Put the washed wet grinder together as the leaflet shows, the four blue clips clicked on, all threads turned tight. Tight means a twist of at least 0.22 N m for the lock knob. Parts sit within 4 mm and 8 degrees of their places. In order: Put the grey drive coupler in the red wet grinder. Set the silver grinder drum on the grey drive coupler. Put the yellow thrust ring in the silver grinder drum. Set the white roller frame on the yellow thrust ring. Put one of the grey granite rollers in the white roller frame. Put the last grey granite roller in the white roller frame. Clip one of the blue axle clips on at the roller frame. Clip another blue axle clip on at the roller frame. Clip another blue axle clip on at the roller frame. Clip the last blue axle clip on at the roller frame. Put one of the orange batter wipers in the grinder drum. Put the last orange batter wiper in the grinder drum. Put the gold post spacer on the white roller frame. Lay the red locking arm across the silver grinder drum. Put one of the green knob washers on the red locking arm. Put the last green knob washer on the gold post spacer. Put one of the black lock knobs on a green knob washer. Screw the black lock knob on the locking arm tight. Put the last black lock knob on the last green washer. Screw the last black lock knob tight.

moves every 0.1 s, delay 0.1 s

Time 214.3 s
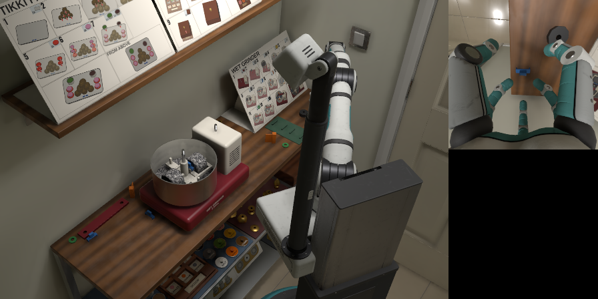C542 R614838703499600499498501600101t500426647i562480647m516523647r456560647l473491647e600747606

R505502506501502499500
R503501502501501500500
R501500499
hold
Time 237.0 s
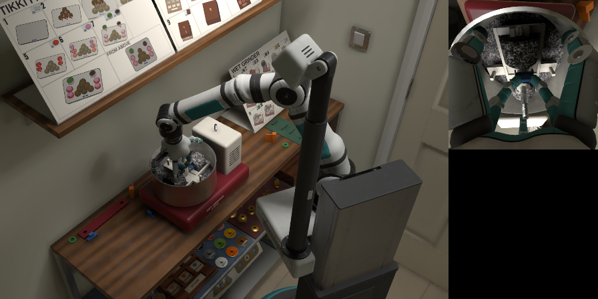C542 R463808570507598518502482598136t500408644i589478644m515514651r432593631l492496647e546699535

R499509493499499499500
R499509493
R499509492
R499510492
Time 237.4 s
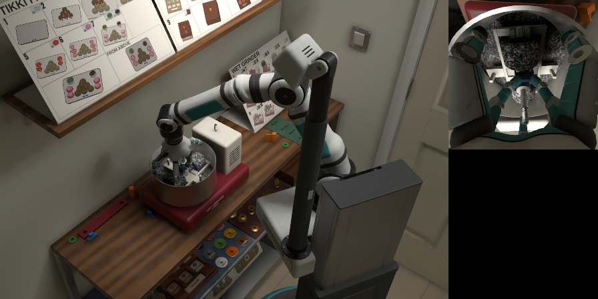C542 R463810570506599516502484599136t500408644i589479644m515514651r432593631l492496647e546700535

R499510492
R499510492
R499510492
R499510492t500480488i511485492
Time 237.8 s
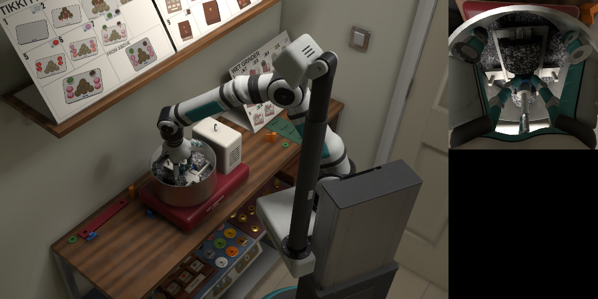C542 R463812570506599516501484599136t500408644i589479644m515514651r432593631l492496646e545700536

R498511492
R498513492t500480489i511485492
R500499499500500500500t500482491i512486492
R499499499t500483491i512486492
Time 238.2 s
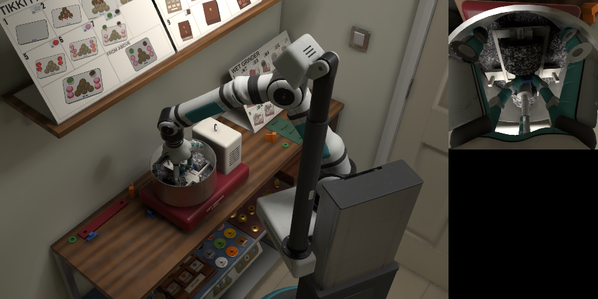C542 R464813570506599515502484599136t500408643i588472644m516514651r432593631l495497644e544701536

R498500496t500483490i512488491
Rt500483491i515498492
Rt500485492i516500492
Ri517501492
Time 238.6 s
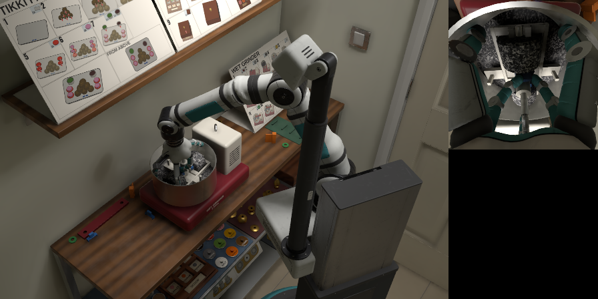C542 R464813571507598516502484599138t500406642i588469643m516514651r432593631l495495645e545701536

R498499495t500484491i517502492
R499496495i516500492
R499493495i516498492
R499491496
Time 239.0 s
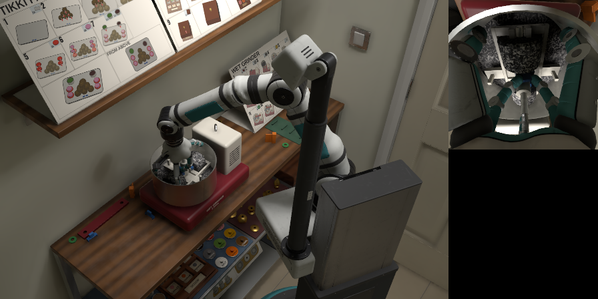C542 R464812571507598516502484599137t500407643i589474644m516514651r432593631l494496646e545700536

R499490495
hold
R498494495
hold
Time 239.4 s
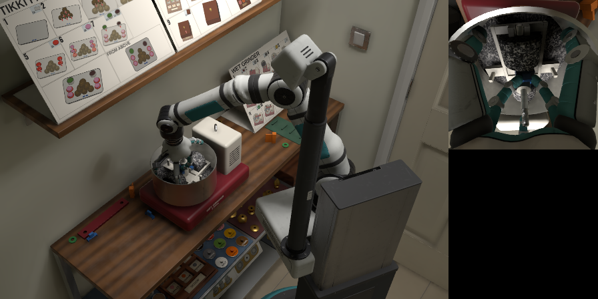C542 R464811571508598517501483598137t500407643i589475644m515514651r432593631l494495646e546700535

hold
R498492495
R498490495
R498491495
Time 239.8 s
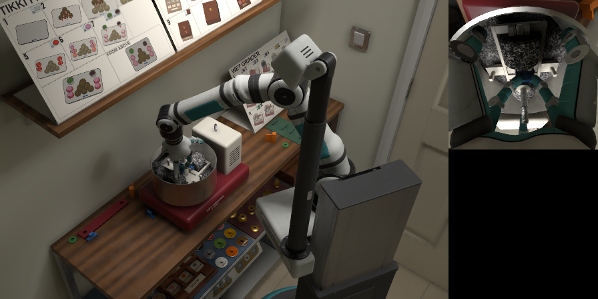C542 R464810571508598517501482598137t500407643i589475644m515514651r432593631l494495646e546700535

hold
hold
hold
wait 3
Rt500525506i490499503
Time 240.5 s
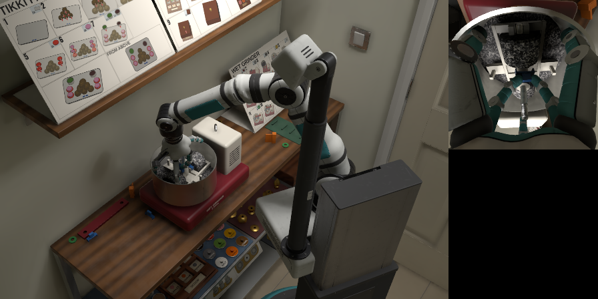C542 R464809571508598518501482598137t500407643i589475644m515514651r432593631l494495646e546700535

Rt500526506i489500503
Ri492498502
Ri503497499l508506495
R502499501i506498498m490491495l508506495
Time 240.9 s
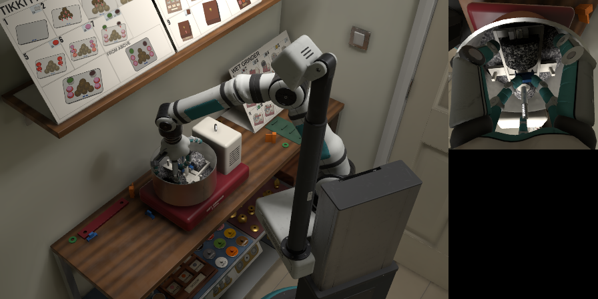C542 R463808569507598516502484599121t500431648i578476648m515515651r432593631l492497646e546699535

Ri505500498m489492495l507506495
Ri502501499
hold
hold
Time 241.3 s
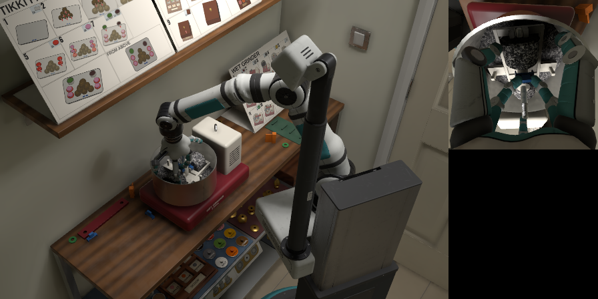C542 R463808570507599516502484599120t500433649i582476647m514515651r432593631l492497647e547699535

R502499499498499501500
R503500498496499502500
R503500498495499502500i500499500
R503499499495499502500
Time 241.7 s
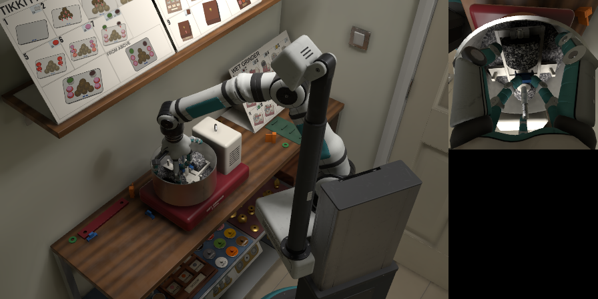C542 R463808569505599513501487599120t500433649i582476646m514516651r432593631l492497647e547699536

R503499499495499502500
R504500499495499503500
R504500498495499503500
R503499499495499502500
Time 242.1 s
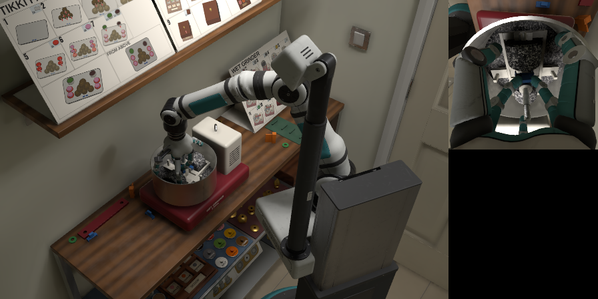C542 R464808569502600505499495600119t500433649i582475647m514516651r432593631l492497647e549698537

R502499499
hold
R501499499499500500500
hold
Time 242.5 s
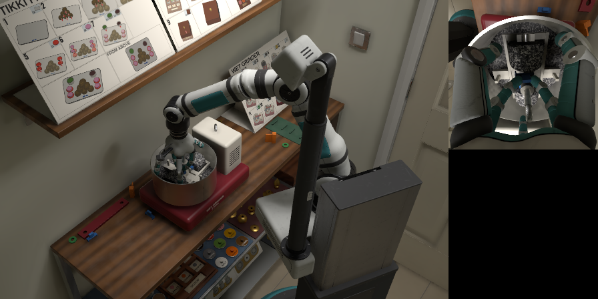C542 R465809568500600501499499600119t500433649i582475647m514516651r432593631l492497647e550698537

hold
hold
hold
R502494500
R502488500
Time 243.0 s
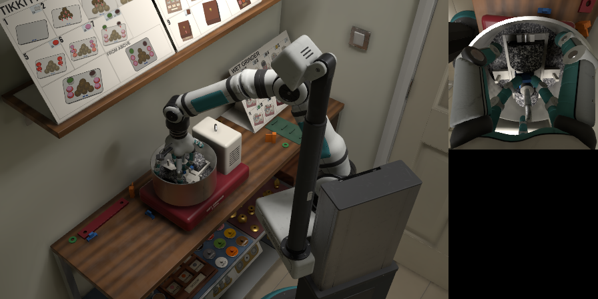C542 R464808568500600500499500600119t500433649i582475647m514516651r432593631l492497647e550698537

R502485499
R501486499
R501486499
R501485499
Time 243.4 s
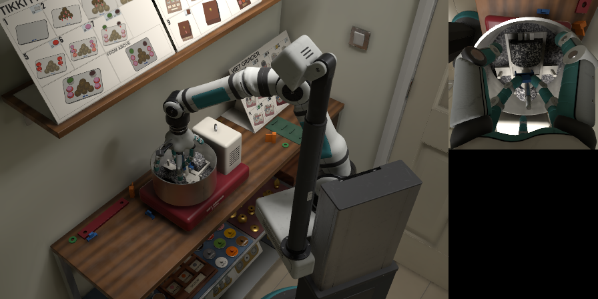C542 R465803568500600500499500600119t500433649i582475647m514516651r432593631l492497647e552697537

R499481496501500500500
R497478491
R493480479501500500500
R488484469501500501500
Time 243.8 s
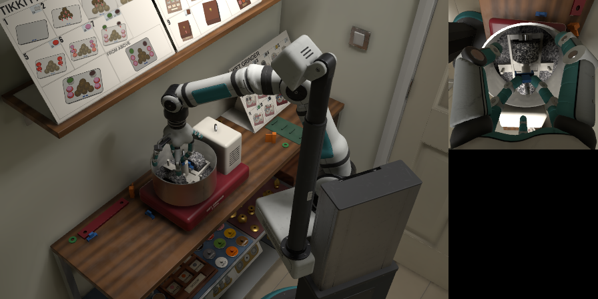C542 R464797567500600501499499600119t500433649i582475647m514516651r432593631l492497647e554696535

R485491463502500501500
R484497461502500501500
R484503460502500501500
R485506461503500501500
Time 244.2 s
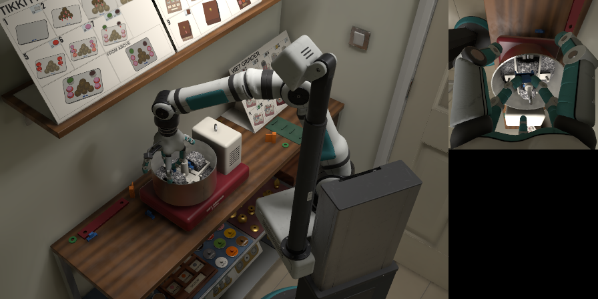C542 R457792551499600503499497600119t500433649i582475647m514516651r432593631l492497647e553696531

R485509462503500501500
R484511463502500502500
R484515464502500502500
R484518465502500501500
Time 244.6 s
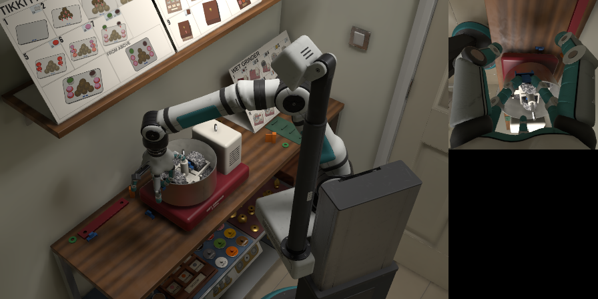C542 R449796534498600508499492600119t500433649i582475647m514516651r432593631l492497647e547698526

R485521467502500501500
R485525470502500501500
R486529475502500501500
R488533479
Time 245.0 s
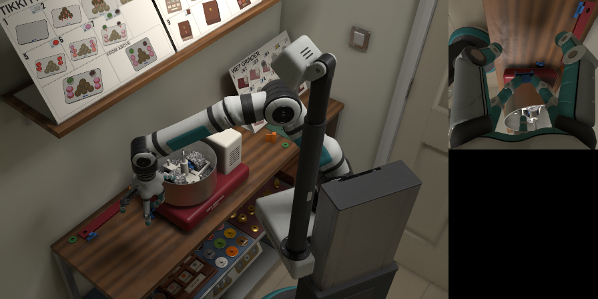C542 R442805520497599512499488599119t500433649i582475647m514516651r432593631l492497647e538703520

R489536483501499502500
R490538487
R492539490501500501500
R493539493
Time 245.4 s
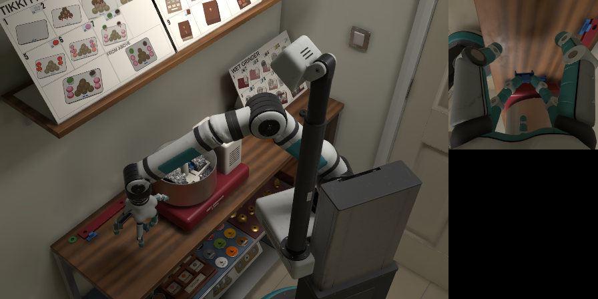C542 R437819513496599514499486599119t500433649i582475647m514516651r432593631l492497647e529711516

R496538495501500501500
R498535497
R500528499
R500520500
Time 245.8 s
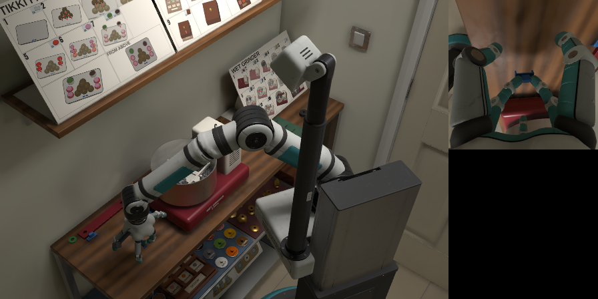C542 R434839510495599515499484599119t500433649i582475647m514516651r432593631l492497647e521719513

R501513500
R502509500
R501504500
hold
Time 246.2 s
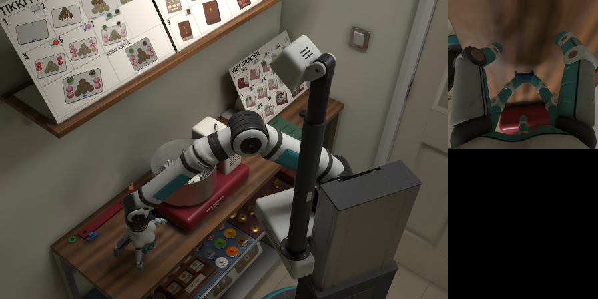C542 R434846509495599515499485599119t500433649i582475647m514516651r432593631l492497647e518723513

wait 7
R501499501
hold
hold
hold
R501500501
R501502501
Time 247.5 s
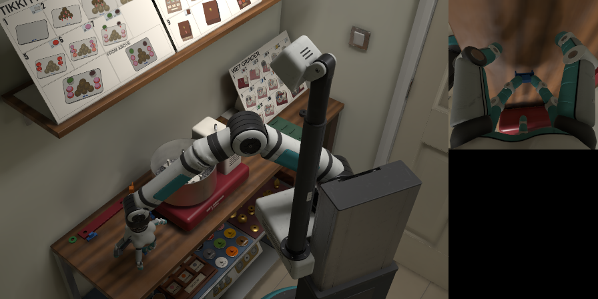C542 R434846510495599515499485599119t500433649i582475647m514516651r432593631l492497647e518723513

R501504500
R501504500
R501503500
R501502500
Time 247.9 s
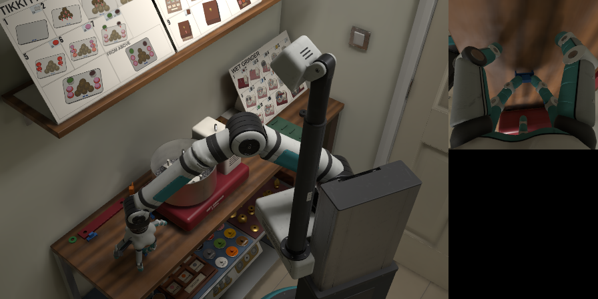C542 R434848510495599515499485599119t500433649i582475647m514516651r432593631l492497647e517724513

R501502500
R501502500
R501502500
R501502500
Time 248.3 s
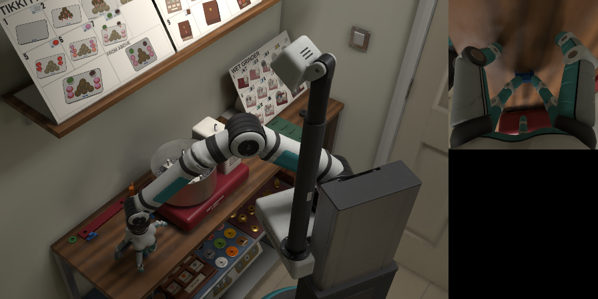C542 R434849510495599515499485599119t500433649i582475647m514516651r432593631l492497647e517724513

hold
hold
Rt500496498i495500501m504506501l494498501
Rt500494498m504506500
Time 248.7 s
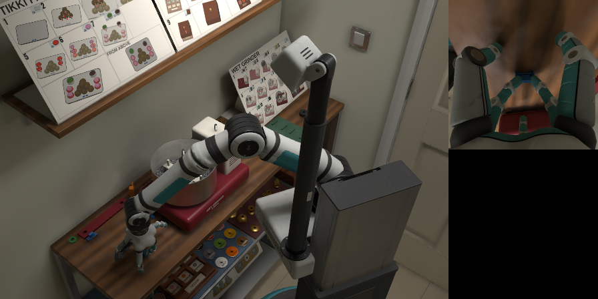C542 R434850510495599515499485599119t500433649i582475647m513516651r432593631l491497647e517725513

Ri495500500m503506500l493498500
Ri496501500m503506500l493498501
Ri496501500m503506500l493498500
Rt500499500i496501500m504506500l493498500
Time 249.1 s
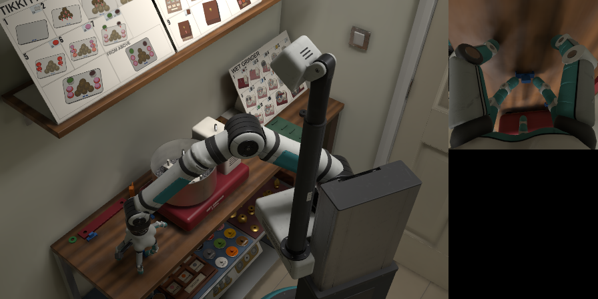C542 R434850510495599515499485599128t500427647i575476647m517523651r432593631l483494647e516725513

Ri496501500m504506499l493498500
Rm504506499l493498500
Ri498501500m504506499l494498499
Rm504506499l494498499
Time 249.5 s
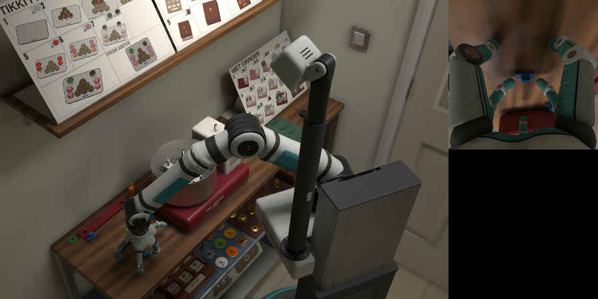C542 R434850510495599515499485599133t500426647i571477647m521528651r432593631l476492647e516725513

Rm502504498l493497500
Rm501501498l492497501
Rm499499498
R500496501499501500500m499498498l497499500
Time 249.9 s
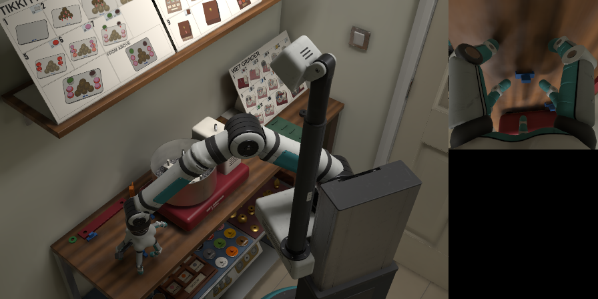C542 R434850510495599515499485599137t500426647i571477647m524533649r432593631l468489647e516725513

R499494502497502499500
R498496503494503498500
R499500503492503498500
R500502502491504498500
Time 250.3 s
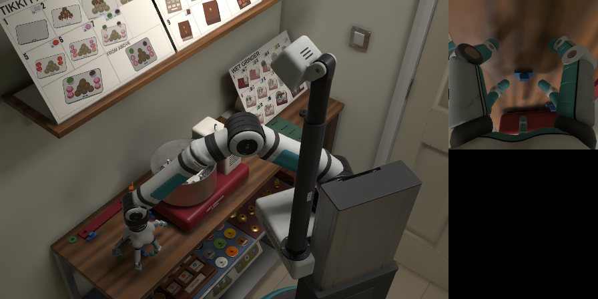C542 R433849510497600509502491600136t500426647i571477647m523531647r432593631l466489647e516725514

R500502501492504498500
hold
hold
R501499500499500500500
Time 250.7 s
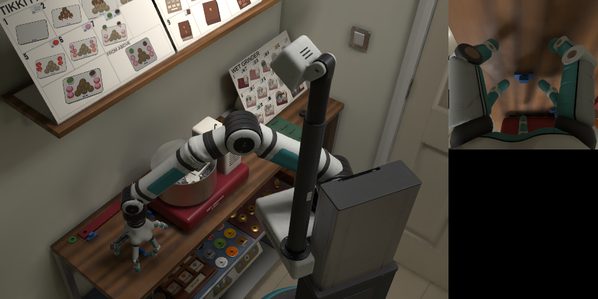C542 R432850511500600501506499600136t500426647i571477647m523531647r432593631l466489647e515726518

hold
hold
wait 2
Rt500502500i497500500m495494501l508503500
hold
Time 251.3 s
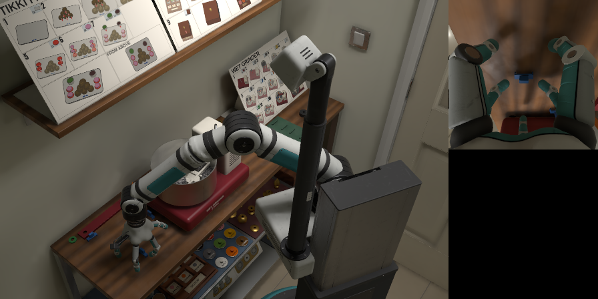C542 R432850510500600500506500600136t500426647i571477647m523531647r432593631l466489647e515726518

Rm495493500l508503500
Rm495494499
hold
hold
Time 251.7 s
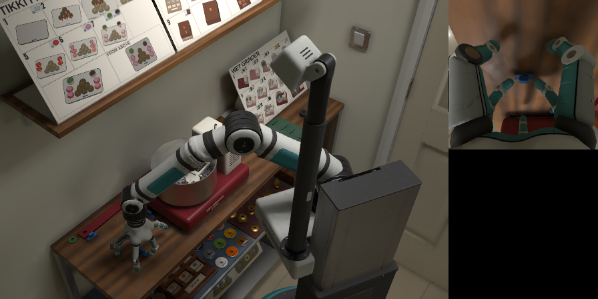C542 R432850510500600500506500600128t500428647i568477647m517524647r432593631l474492647e515726518

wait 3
Rm496494501l507502501
hold
hold
Rm496494500l507502500
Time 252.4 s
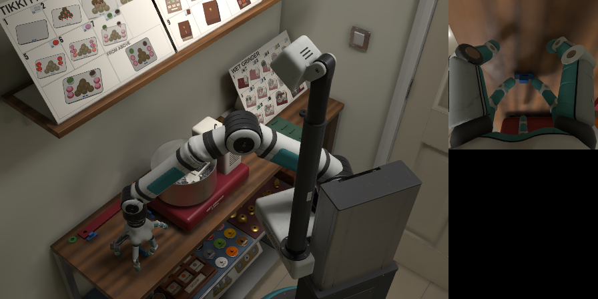C542 R432850510500600500506500600124t500428647i568477647m513518648r432593631l479493648e515726518

Rm496494500l507502500
Rm496494499l508503499
Rm495492498l510503497
Rm494492497l511505495
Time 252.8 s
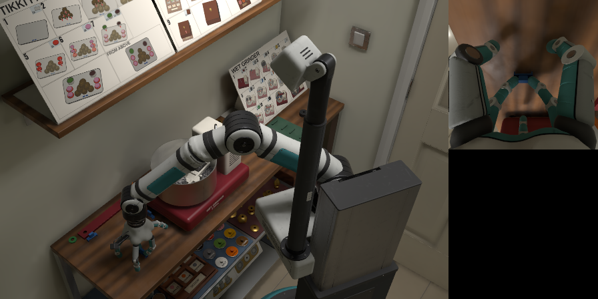C542 R432850510500600500506500600120t500428647i568477647m510513649r432593631l485495649e515726518

Rm492492496
hold
hold
R501489500
R501477500
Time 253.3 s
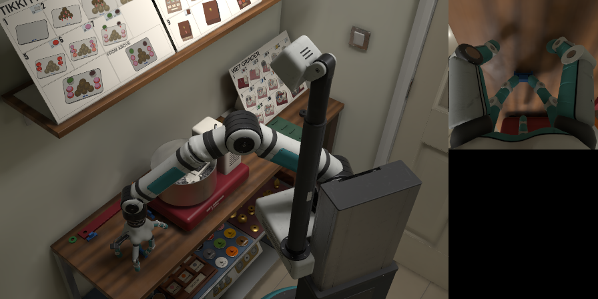C542 R432850511500600500506500600119t500428647i568477647m510511649r432593631l486494649e515726518

R502465501
R504458502
R507451504
R509448506500499499500
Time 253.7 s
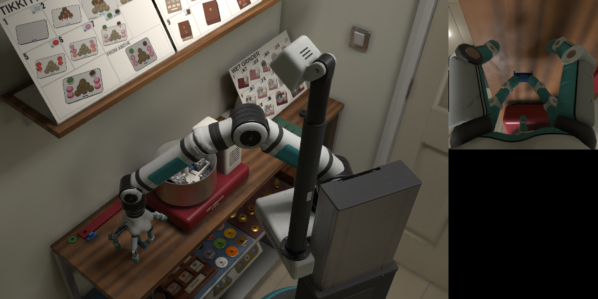C542 R433836511499600500506500600119t500428647i568477647m510512650r432593631l487494649e520719518

R511447509
R514448513501499500500
R516451520501499500500
R518456526500498499500
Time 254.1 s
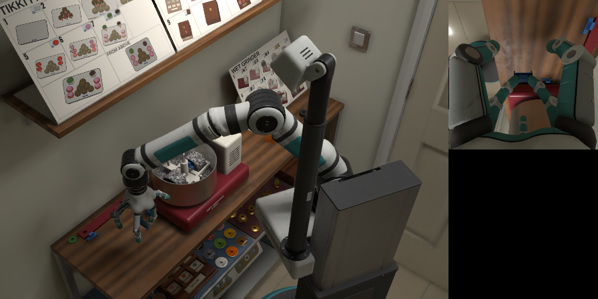C542 R437816514500600500505500600119t500428647i568477647m510512650r432593631l487494649e531708521

R519461532
R521466537500498500500
R521471542500498500500
R522476544500498499500
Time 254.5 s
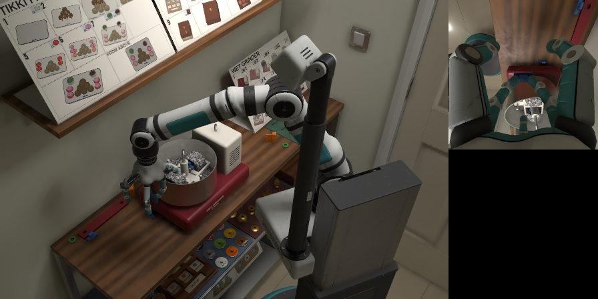C542 R445796529499600500502500600119t500428647i568477647m510512650r432593631l487494649e543700525

R521480546500498499500
R522484547501498500500
R522489548501498500500
R522496548500498500500
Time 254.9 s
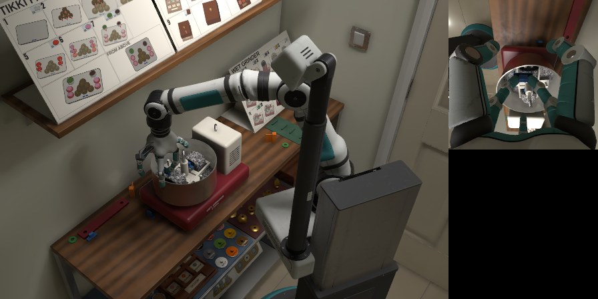C542 R453788546499600499499501600119t500428647i568477647m510512650r432593631l487494649e552696531

R518507541500498500500
R514516532
R509523518
R505526508
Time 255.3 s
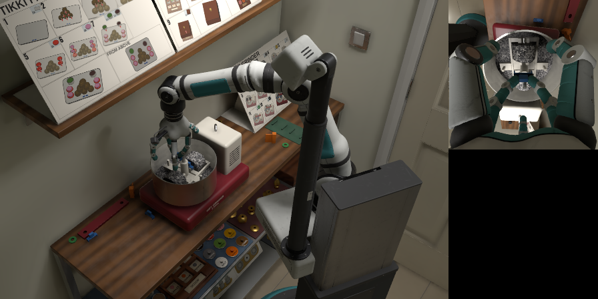C542 R462790567499600499496501600119t500428647i568477647m510512650r432593631l487494649e555696535

R503527502
R502526501
R502522500
R502518500
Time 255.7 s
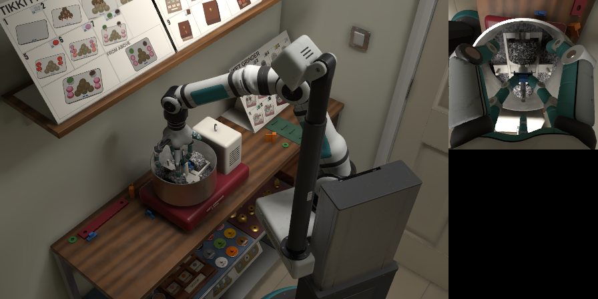C542 R463802569499600499496501600119t500428647i568477647m510512650r432593631l487494649e551698537

R502512500
R502507500
R502503500
hold
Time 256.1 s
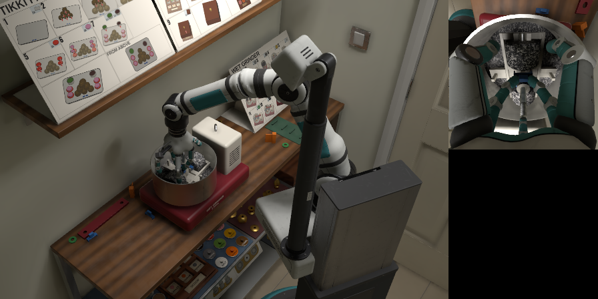C542 R463808570499600500496500600119t500428647i568477647m510512650r432593631l487494649e549699538

R501499499
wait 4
R501499500500499500500
R501500500500498500500
R502502500
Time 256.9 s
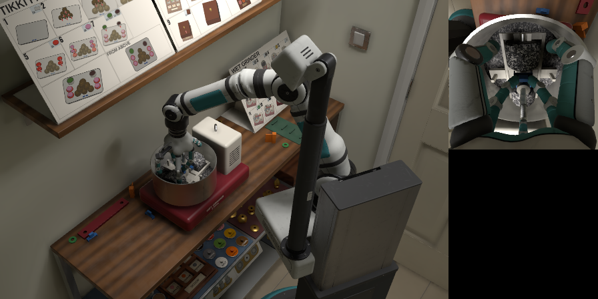C542 R463809570499600500496500600119t500428647i568477647m510512650r432593631l487494649e549699538

R502503500
R501504500
R501504500
R501504499
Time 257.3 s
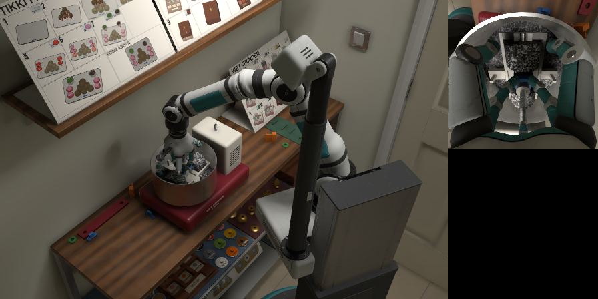C542 R463810570499600500495500600119t500428647i568477647m510512650r432593631l487494649e548699538

R502504499
R502504499
R502504500
R501504500
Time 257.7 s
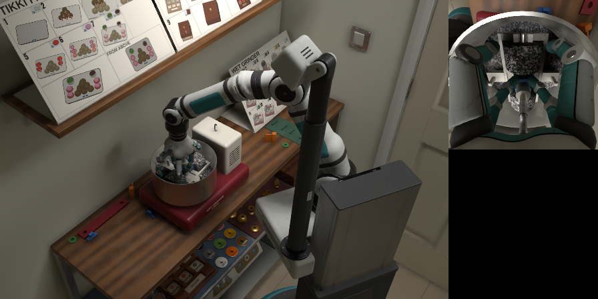C542 R463812570499600500495500600119t500428647i568477647m510512650r432593631l487494649e547700539

R501504500
R501506499
R502507499
R502509500
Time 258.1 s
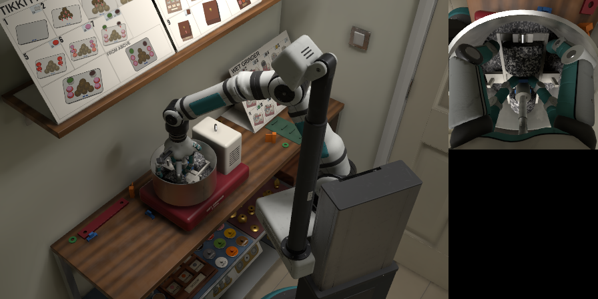C542 R463814570499600500495500600119t500428647i568477647m510511649r432593631l487494649e547700539

R502510500
R501499500500500500500
hold
R501501500
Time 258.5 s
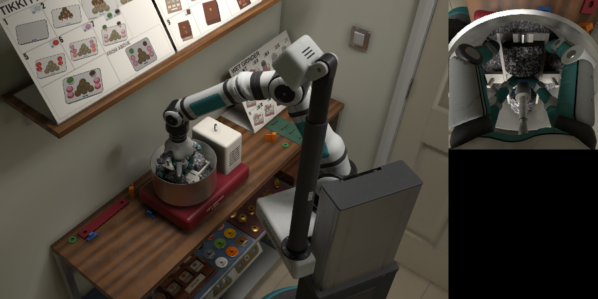C542 R463814570499600500495500600118t500428647i568477647m510510649r432593631l487493649e547700539

Rl510507495
hold
hold
R502498500500500499500
R502496500
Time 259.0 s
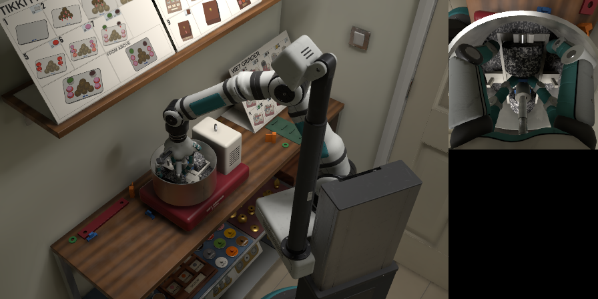C542 R463814570499600500495500600118t500428647i568477647m510511649r432593631l487493649e547700539

R502495499
R502493499
R502494500
R501495500
